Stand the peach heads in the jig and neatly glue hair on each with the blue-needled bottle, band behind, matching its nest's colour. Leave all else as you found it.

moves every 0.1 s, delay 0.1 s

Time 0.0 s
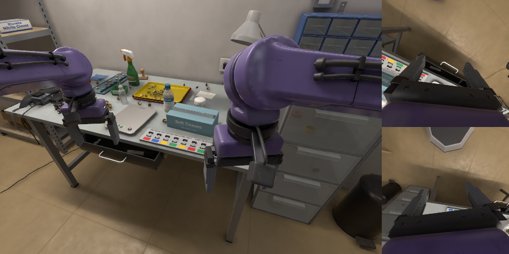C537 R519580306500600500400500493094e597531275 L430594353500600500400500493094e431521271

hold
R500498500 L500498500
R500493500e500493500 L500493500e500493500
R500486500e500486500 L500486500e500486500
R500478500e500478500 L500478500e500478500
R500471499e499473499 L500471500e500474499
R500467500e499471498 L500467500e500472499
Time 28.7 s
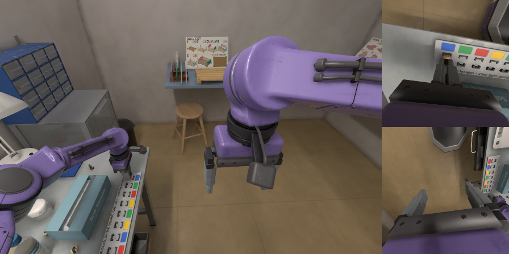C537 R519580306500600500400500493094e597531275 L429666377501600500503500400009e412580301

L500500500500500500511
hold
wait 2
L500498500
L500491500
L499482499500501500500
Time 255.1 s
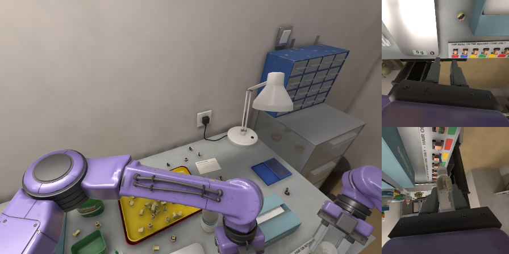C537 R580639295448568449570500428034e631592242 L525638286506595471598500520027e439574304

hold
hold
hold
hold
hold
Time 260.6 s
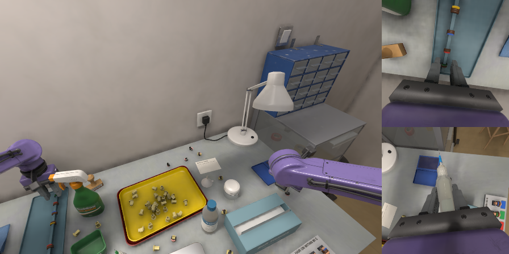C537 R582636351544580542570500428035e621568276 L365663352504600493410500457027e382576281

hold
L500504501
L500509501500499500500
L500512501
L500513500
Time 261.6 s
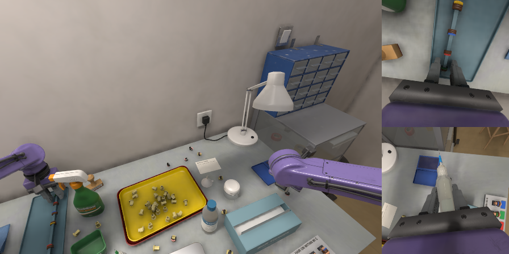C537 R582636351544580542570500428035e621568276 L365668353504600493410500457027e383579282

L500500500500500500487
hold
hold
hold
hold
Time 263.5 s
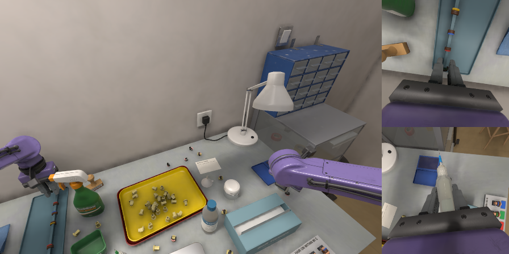C537 R582636351544580542570500428035e621568276 L365658353503600494409500458017e382574280

L522430503499516500500e498471489
L534432505499526500500
L547437506499535500500
L554440506499541500500
L558442504500544500500
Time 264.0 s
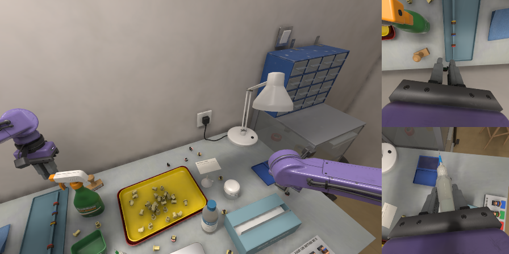C537 R582637351544580542570500428035e621568277 L376633355501600493401500485017e382563276

L559442501500546500500
L558441497500546500500e510477497
L557444492499547500500e509479496
L561460484499551500500e503486494
L566478476499556500500e499491492
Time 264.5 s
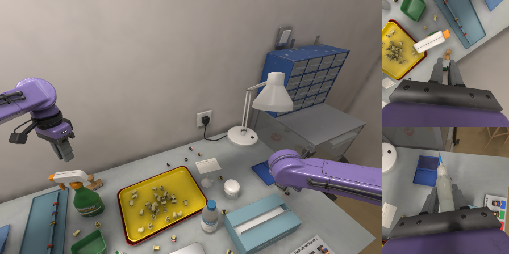C537 R582637351544580542570499428035e620569277 L399610354496600494411500546017e385553275

L570494467499560500500e494498491
L568504461499560500500
L557524463499552499500
L544543468499541499500
L530551477499528499500
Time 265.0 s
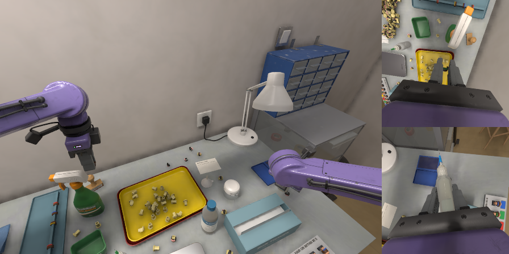C537 R582637351544580542570500428035e620569277 L424610342492600498468500595017e384551272

L520546484500519499500e493520504
L512529491
hold
hold
hold
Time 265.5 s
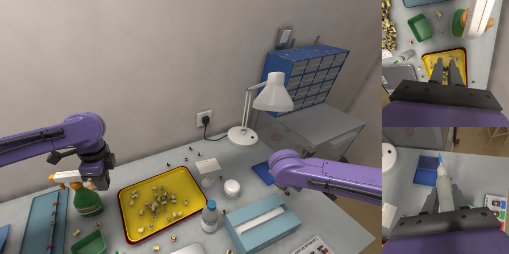C537 R582636351544580542570500428035e621569276 L431624336492600499489500599017e382558273

hold
hold
B499500496
B497500488
B495500477
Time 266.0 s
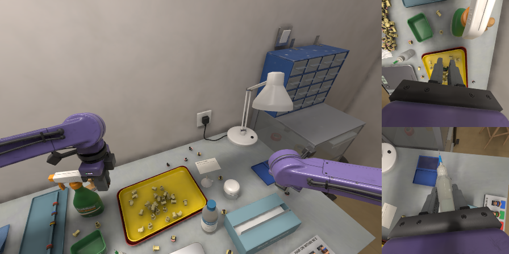C537 R582636351544580542570499428035e620568277 L431624336492600499489500599017e381558273

R501500499 B493500468
R502500499 L502500500 B491500459
B489500451
R501499498 L501500500500501500500 B487501443
B485501436
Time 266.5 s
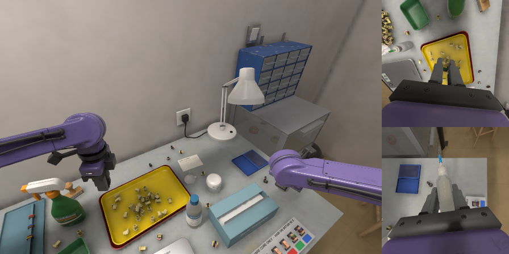C537 R583637351544580542570499428035e620569279 L432624336492600499489500599017e381558272

R501499498 B484501430
L501499499 B483501425
R501500499500501500500 B482501420
B480501416
B480502413
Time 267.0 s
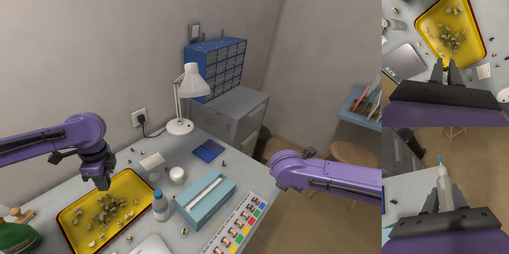C537 R583637350544580542570500428035e619569280 L432624336492600499490500599017e380558271

B479502411
L500500500 B479502410
B479502412
B480502412
B481502414
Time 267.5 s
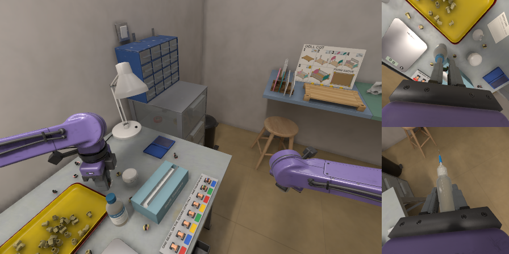C537 R583637350544580542569500428035e619569281 L432624337492600499490500599017e380558271

B481502418
B482502422
B483501428
R499499500 B485501434
L499500500 B486501440
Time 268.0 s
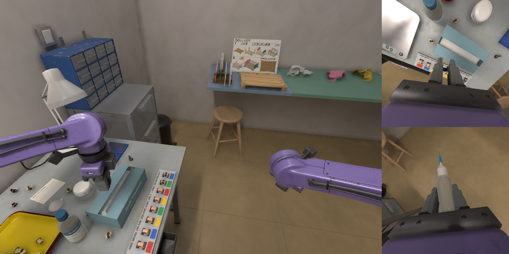C537 R583637350544580542569500428035e619569280 L432624337492600499490500599017e380558272

B488501446
B490501455
R499500500 L499500499 B492501464
R498500501 B494501473
B496501482
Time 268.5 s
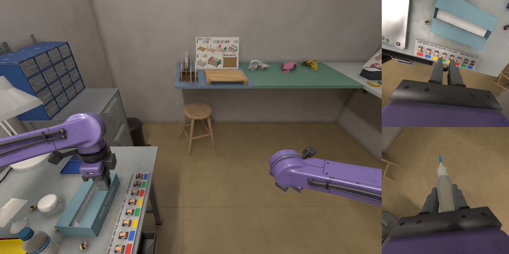C537 R583637351544580542569500428035e620569278 L431624337492600499490500599017e381558273

B498501491
R499499501 L498500500
hold
R499499500500499500500
hold
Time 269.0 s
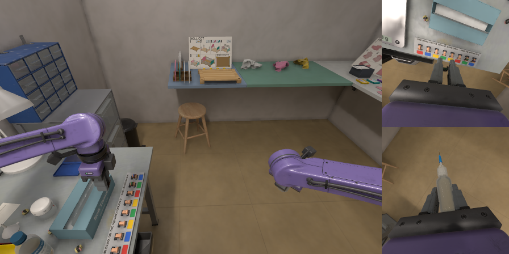C537 R582636351544580542569499428035e620568277 L431624336492600499490500599017e381558273

R500500500
hold
hold
hold
L501511500 B500500500
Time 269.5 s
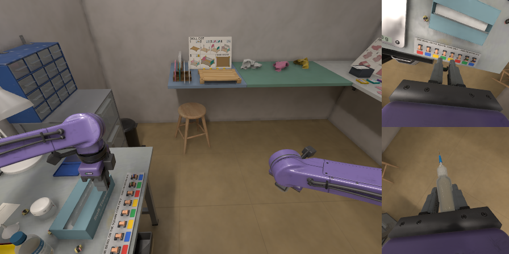C537 R582637351543580542570500429035e621568276 L431624336492600499490500599017e381558273

L503524501
L505546501500501500500
L507563502e503525516
L508575502500502500500e505530519
L508578502e507532520
